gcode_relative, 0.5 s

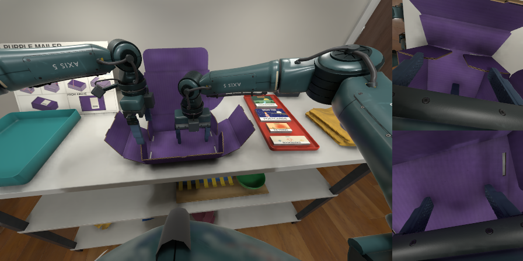R 483 -36 815, 1 0 -100, 1 -100 0, 88. L 473 117 891, -6 1 -100, 100 -4 -6, 109. Base. Head -6 42. Camera 109 -9 1192, 74 -8 -67, -10 -99 0

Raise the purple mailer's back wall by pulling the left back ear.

T1 G91 G1 X0.0 Y0.0 Z0.0 A0.0 B0.0 C0.0 S88.3
T2 G91 G1 X5.9 Y-2.0 Z-6.9 A-0.3 B-3.1 C2.6 S52.0
